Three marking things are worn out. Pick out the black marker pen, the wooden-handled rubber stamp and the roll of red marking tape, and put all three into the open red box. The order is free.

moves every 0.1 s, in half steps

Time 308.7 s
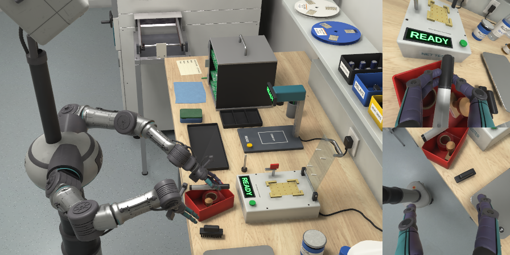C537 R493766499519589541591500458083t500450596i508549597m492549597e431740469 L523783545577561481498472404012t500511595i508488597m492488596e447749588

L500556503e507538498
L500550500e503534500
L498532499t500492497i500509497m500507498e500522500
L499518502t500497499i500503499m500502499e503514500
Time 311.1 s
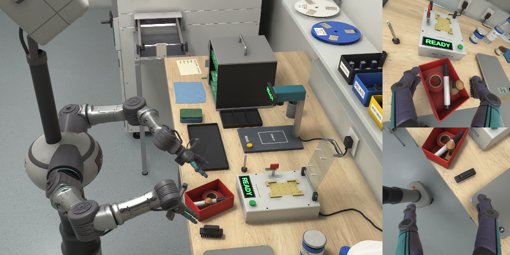C537 R493766499519589541591500458083t500450596i508549597m492549597e431740469 L510768552577561482499473404078t500545596i508456597m492456597e451749608

L477486512t500505500e501510521
L491494505t500503500i500498500
hold
hold
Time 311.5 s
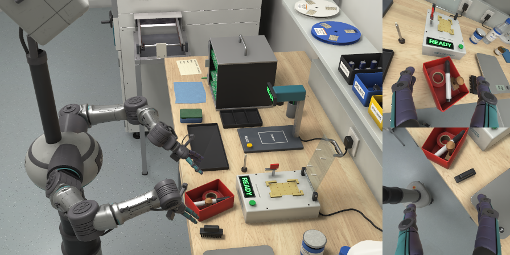C537 R493766499519589541591500458083t500450596i508549597m492549597e431740469 L508766553578560482500473404083t500550596i508451597m492451596e451751611

hold
hold
hold
hold
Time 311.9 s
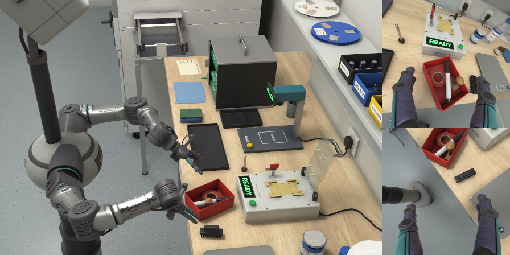C537 R493766499519589541591500458083t500450596i508549597m492549597e431740469 L508766553578561482500473404083t500550596i508451597m492451596e451751610

hold
hold
hold
hold
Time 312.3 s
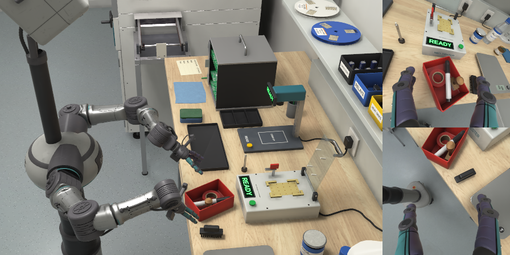C537 R493766499519589541591500458083t500450596i508549597m492549597e431740469 L508766553578561482500473404083t500550596i508451597m492451596e451751610

done
